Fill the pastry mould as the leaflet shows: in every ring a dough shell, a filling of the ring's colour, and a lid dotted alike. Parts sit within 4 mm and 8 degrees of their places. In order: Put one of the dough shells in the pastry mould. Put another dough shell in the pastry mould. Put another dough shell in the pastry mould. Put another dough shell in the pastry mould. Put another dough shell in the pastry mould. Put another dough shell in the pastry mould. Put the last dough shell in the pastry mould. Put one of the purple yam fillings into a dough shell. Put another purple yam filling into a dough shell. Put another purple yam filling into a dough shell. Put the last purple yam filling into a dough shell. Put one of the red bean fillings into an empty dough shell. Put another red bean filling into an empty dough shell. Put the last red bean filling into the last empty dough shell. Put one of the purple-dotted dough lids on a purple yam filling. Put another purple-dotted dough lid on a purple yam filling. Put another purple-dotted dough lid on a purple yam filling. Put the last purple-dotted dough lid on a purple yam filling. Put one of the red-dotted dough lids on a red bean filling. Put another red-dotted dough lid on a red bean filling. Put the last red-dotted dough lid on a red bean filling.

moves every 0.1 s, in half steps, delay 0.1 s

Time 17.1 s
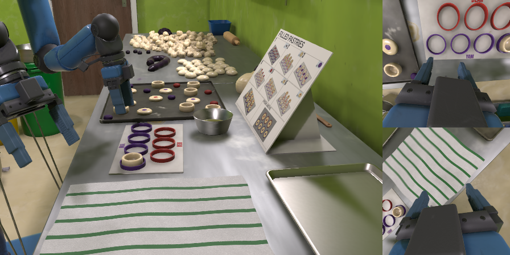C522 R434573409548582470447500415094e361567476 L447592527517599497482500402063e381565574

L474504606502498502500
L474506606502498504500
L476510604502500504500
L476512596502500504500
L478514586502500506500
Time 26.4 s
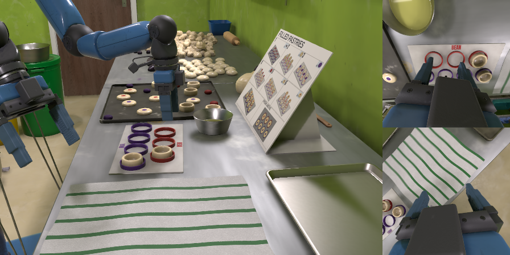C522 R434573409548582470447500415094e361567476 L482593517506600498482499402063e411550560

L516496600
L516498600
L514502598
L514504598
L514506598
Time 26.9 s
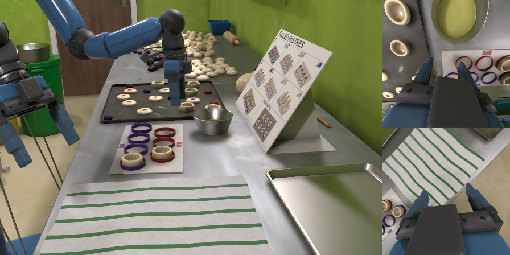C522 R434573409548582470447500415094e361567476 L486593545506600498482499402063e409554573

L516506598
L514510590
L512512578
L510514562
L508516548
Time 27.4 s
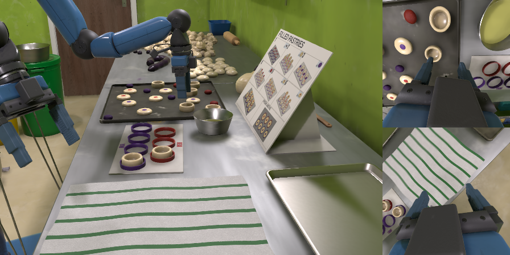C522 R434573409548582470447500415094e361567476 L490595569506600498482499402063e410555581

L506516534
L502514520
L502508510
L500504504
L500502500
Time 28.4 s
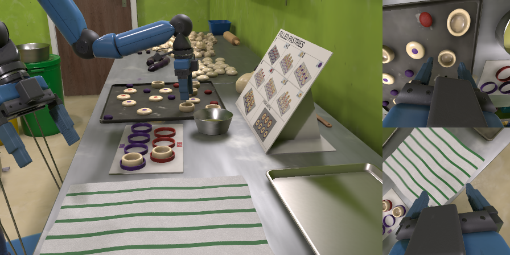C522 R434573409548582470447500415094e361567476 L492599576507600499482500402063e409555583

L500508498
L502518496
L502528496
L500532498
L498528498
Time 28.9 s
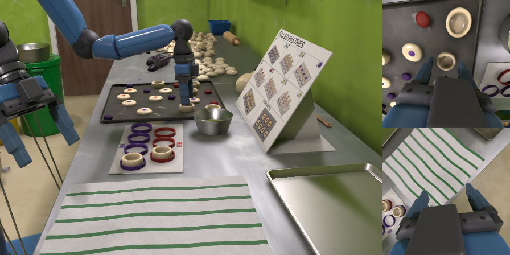C522 R434573409548582470447500415094e361567476 L492605575507600499482500402063e409555583

L500520500
L500512500
L500508500
hold
hold
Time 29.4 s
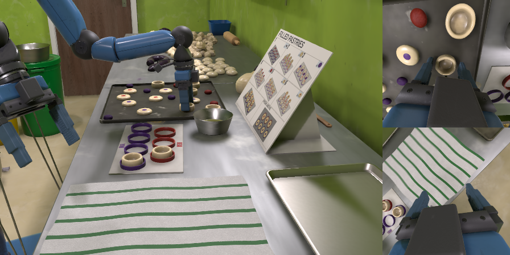C522 R434573409548582470447500415094e361567476 L492609575507600499482500402063e408556583

hold
L500500500500500500487
hold
hold
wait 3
L498492500
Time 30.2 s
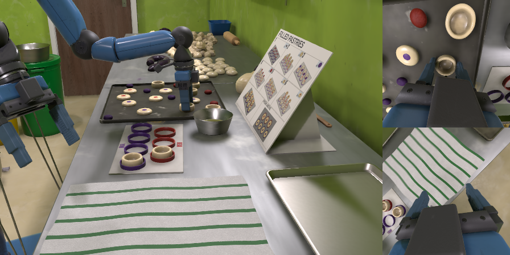C522 R434573409548582470447500415094e361567476 L492609575507600499482500402051e409556583

L498480500
L498468494
L494458482
L484456464
L474460440
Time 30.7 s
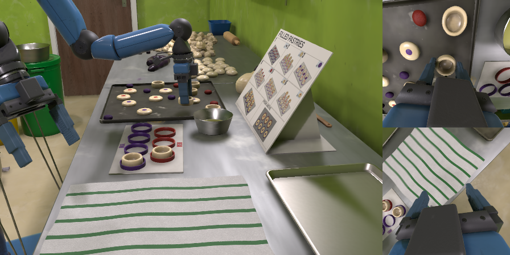C522 R434573409548582470447500415094e361567476 L491601572507600499482500402051e408556583

L468468420
L464474410
L462482406
L460486404
L460488402
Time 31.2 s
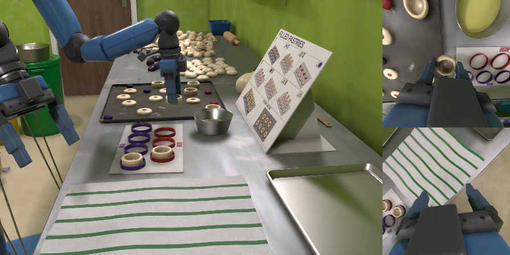C522 R434573409548582470447500415094e361567476 L481594549507600499482500402051e404557575

L460492402
L462494402500500500500
L460498402
L460500402
L462502402
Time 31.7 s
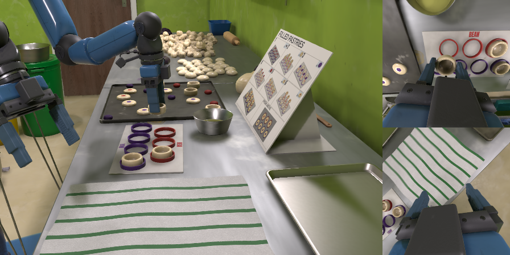C522 R434573409548582470447500415094e361567476 L470592522507600500482501402051e401556565

L464504408
L466506416
L470508428
L476510442
L482510458
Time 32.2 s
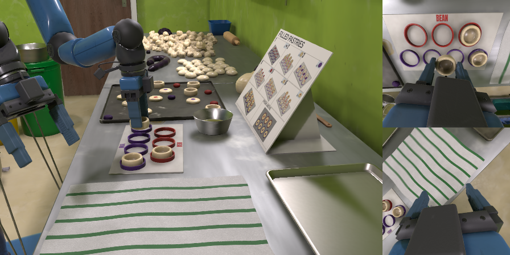C522 R434573409548582470447500415094e361567476 L460594499507600499482501402051e400553554

L488512472
L494510484
L498506494500500500500
hold
L500500500
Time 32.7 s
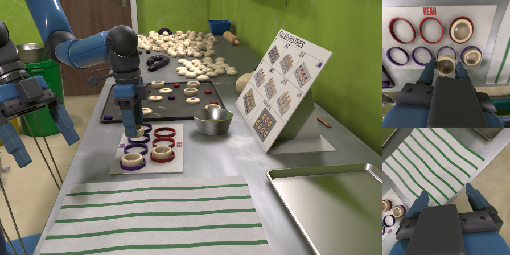C522 R434573409548582470447500415094e361567476 L458597493507600499482501402051e399552550

hold
L500500500
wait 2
L500508500
L500520498
L498530498
L498534500
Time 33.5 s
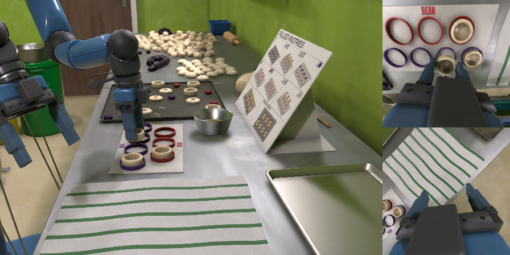C522 R434573409548582470447500415094e361567476 L458601493507600499482501402051e399552551

L500530500
L500522500498500500500
L500516500
L500512502
L500508502
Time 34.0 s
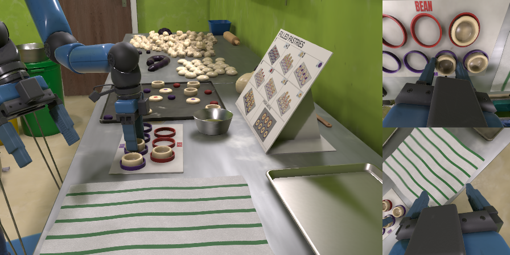C522 R434573409548582470447500415094e361567476 L458607493507600499482500402051e399552551

L498506500
hold
L500502500
hold
hold
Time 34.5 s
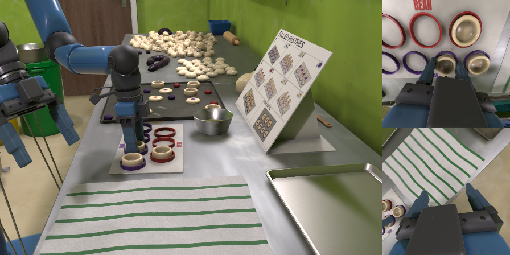C522 R434573409548582470447500415094e361567476 L458608493507600499482500402051e399552551

L500498500500500500512
hold
hold
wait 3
L500498500
L500488500
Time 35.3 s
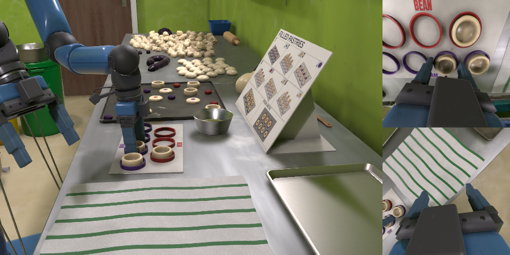C522 R434573409548582470447500415094e361567476 L458608493507600499482500402063e399552551

L500476502
L504464508
L512456518
L528458538
L542466558
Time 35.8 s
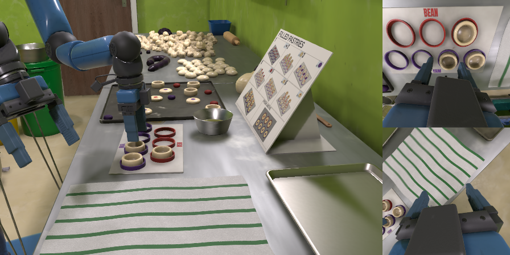C522 R434573409548582470447500415094e361567476 L461599497507600499482500402063e400552553

L550474572
L556480578
L558484580
L558486582
L558490582
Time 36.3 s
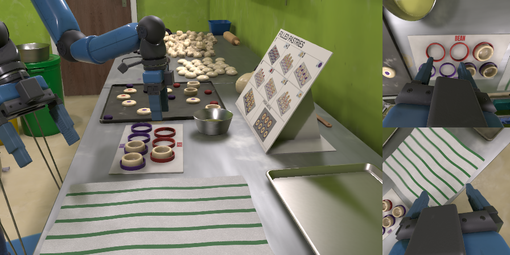C522 R434573409548582470447500415094e361567476 L475593516507600498482500402063e405552559

L560494582
L560496580
L558498580
L558500582
L558500582
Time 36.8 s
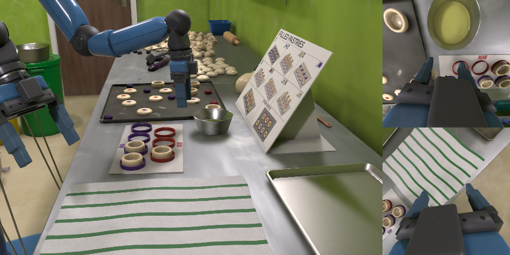C522 R434573409548582470447500415094e361567476 L493592541506600499482500402063e416549569

L558504582
L558508580
L554510574
L546512564
L536514552
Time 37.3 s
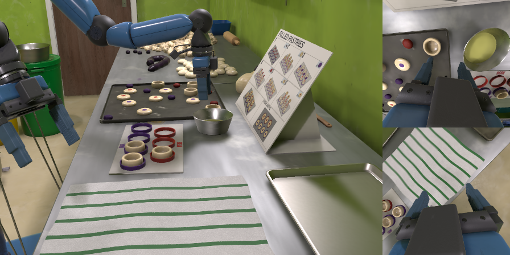C522 R434573409548582470447500415094e361567476 L508595560506600499482500402063e425543575

L528514540
L520514528
L512512516
L506508508
L502506502
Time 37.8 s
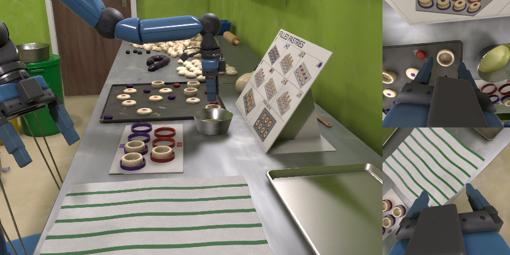C522 R434573409548582470447500415094e361567476 L514598569506600499482500402063e430538579

hold
hold
hold
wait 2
L500510500
L500520500
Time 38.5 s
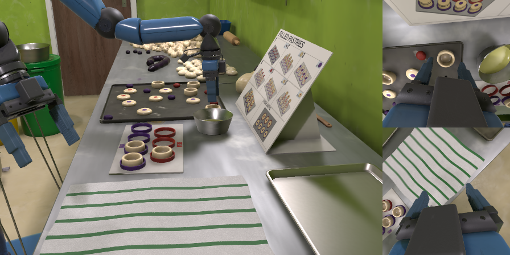C522 R434573409548582470447500415094e361567476 L514600569507600499482500402063e431538579

L500528500
L500532500
L500528500
L500520500
L500512500
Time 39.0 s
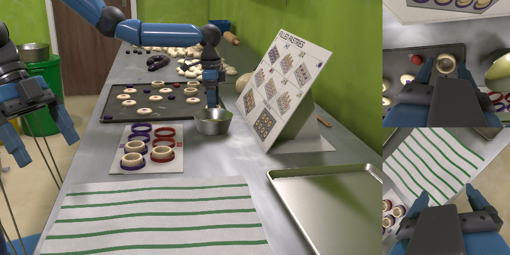C522 R434573409548582470447500415094e361567476 L514607569506600499482500402063e431537579

L500506500
L500502500
hold
hold
L500500500498500500487
hold
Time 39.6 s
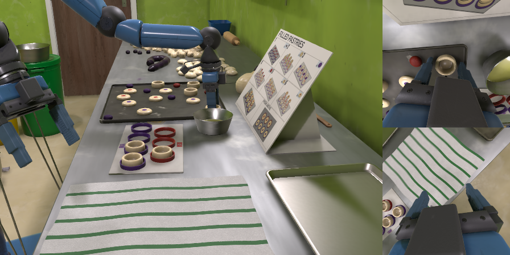C522 R434573409548582470447500415094e361567476 L514609569507600499482500402063e432537579

hold
hold
L500496500
L498486500
L498476498
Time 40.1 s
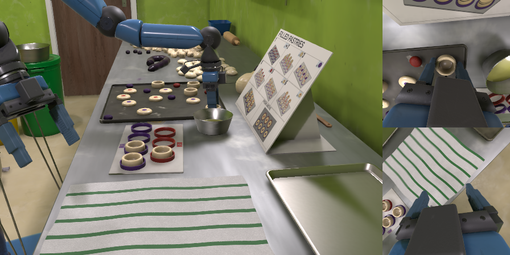C522 R434573409548582470447500415094e361567476 L514608569507600498482499402051e431537579

L494462490
L486454478
L474456456
L464462436
L454472422
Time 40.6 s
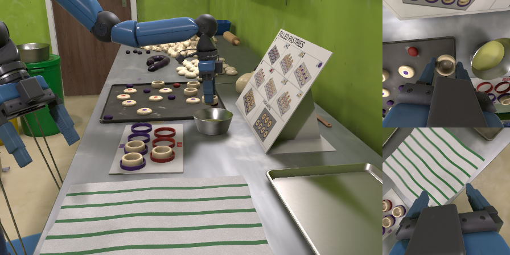C522 R434573409548582470447500415094e361567476 L510597562507600498482499402051e428541577

L450478414
L448484410
L448488408
L448492408
L448496408
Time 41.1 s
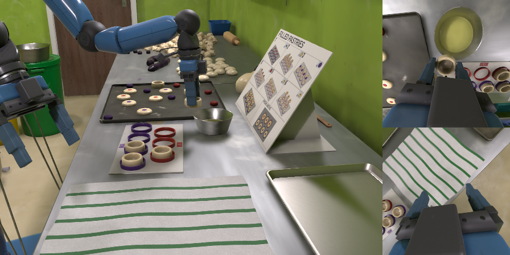C522 R434573409548582470447500415094e361567476 L494592535507600498482499402051e417547566

L448498410
L448502410
L452506416
L458508428
L466510440
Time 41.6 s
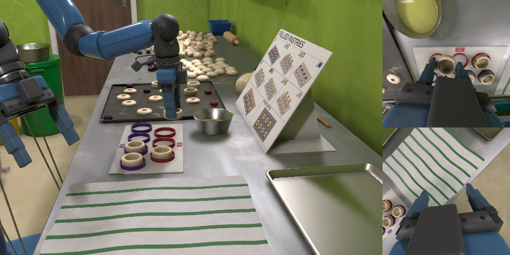C522 R434573409548582470447500415094e361567476 L481593513507600498482500402051e412548558

L474512452
L482512468
L488512482
L494510490
hold
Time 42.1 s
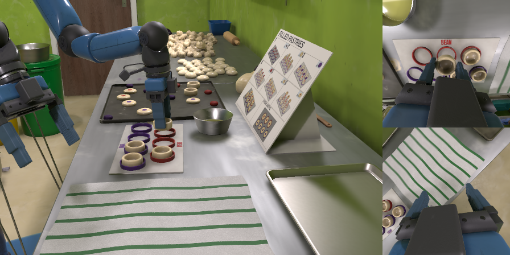C522 R434573409548582470447500415094e361567476 L476597503507600498482499402051e409548553

L500500500
hold
hold
L500500500
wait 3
L500508500
L500520500
L498530500
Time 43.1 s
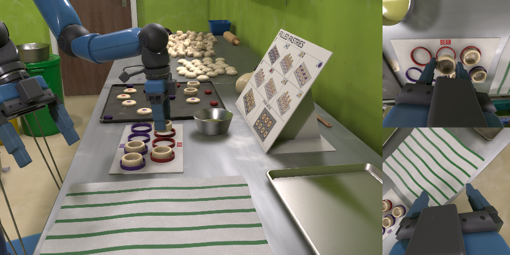C522 R434573409548582470447500415094e361567476 L476598503507600498482499402051e409548553

L498536500502500500500
L500530500
L500520500
L500514500
L500512500
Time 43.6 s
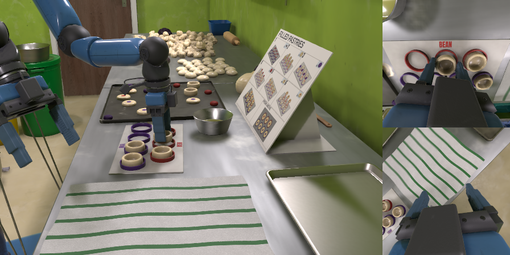C522 R434573409548582470447500415094e361567476 L476606503507600499482500402051e409548553

L500510500
L500506502
hold
L500500500
hold
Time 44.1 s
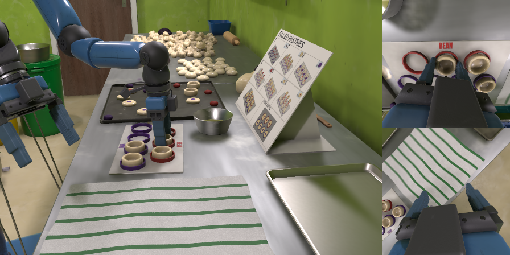C522 R434573409548582470447500415094e361567476 L476608503507600499482500402051e409548553

hold
L498500500500500500512
hold
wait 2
L500498500
L500488500
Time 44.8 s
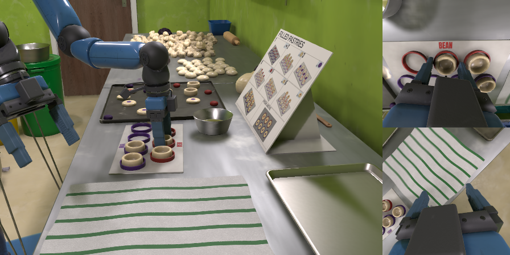C522 R434573409548582470447500415094e361567476 L476608503507600499482500402063e409548553

L500474502
L502464512
L504458528
L508462550
L512468572
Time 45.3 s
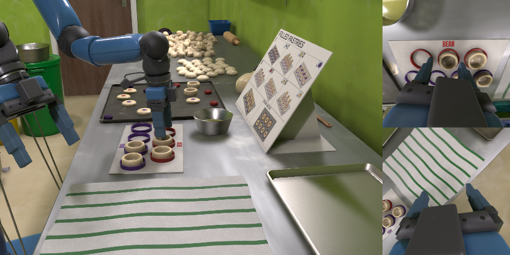C522 R434573409548582470447500415094e361567476 L476600507507600499482500402063e408550556

L514476590
L516480598
L516486602
L516488602
L516490602
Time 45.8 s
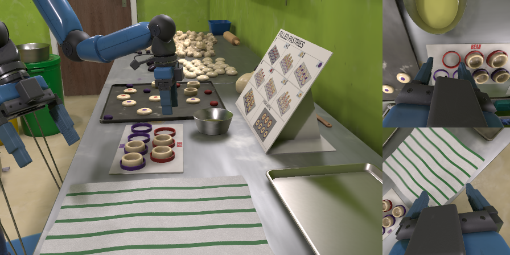C522 R434573409548582470447500415094e361567476 L481594533507600498482500402063e406555568

L516494602
L516494602
L516496602
L516498602
L516498602
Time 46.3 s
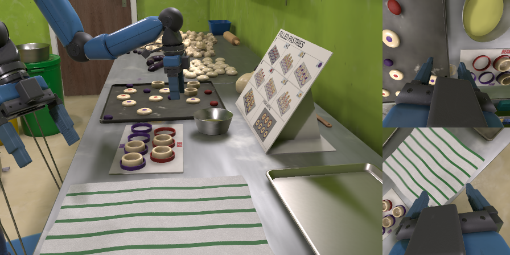C522 R434573409548582470447500415094e361567476 L486593562507600498482500402063e407556579

L516498600
L516500600
L516502602
L516504602
L516506602
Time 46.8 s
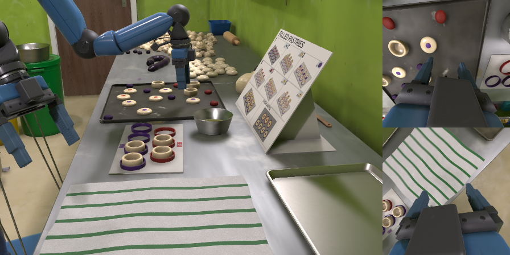C522 R434573409548582470447500415094e361567476 L490593587507600498482500402063e409556588

L516508600
L514510592
L512512580
L510512566
L508514552
